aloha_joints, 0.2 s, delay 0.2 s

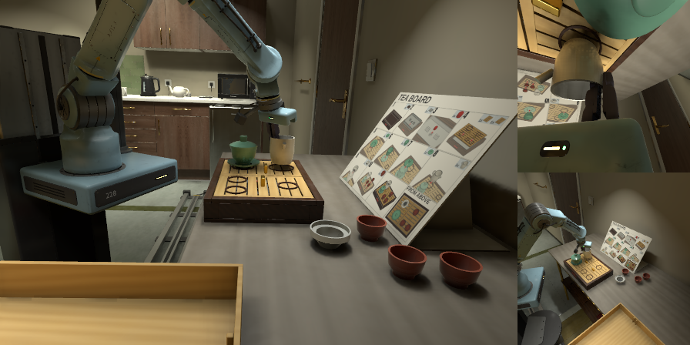R joints 9 37 44 109 -33 39 -35, 514 234 951, 7 27 -96, -94 34 3, 4. Torso joints 509. Base. Camera 855 -548 1098, -42 86 -28, 89 45 3
[0.158, 0.644, 0.772, 1.905, -0.583, 0.679, -0.611, 0.06, 0.509, 0.000, 0.000, 0.000]

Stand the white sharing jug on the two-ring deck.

[0.140, 0.667, 0.746, 1.914, -0.589, 0.641, -0.583, 0.00, 0.509, 0.000, 0.000, 0.000]
